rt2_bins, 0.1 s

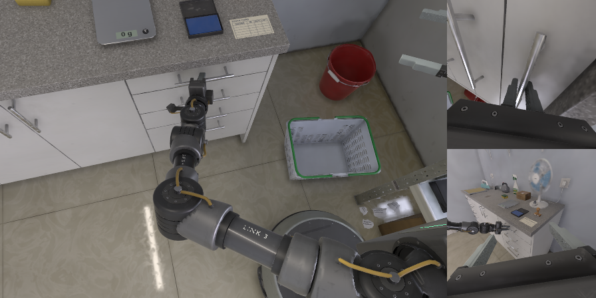R 506 -15 399, 69 67 -26, 72 -66 20, 110. L 737 397 33, 87 -33 -36, 38 0 93, 17. Camera 190 528 860, 33 -15 -93, -25 -97 7

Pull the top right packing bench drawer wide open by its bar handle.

0 128 128 128 128 128 128 0 128 128 128 128 128 128 254
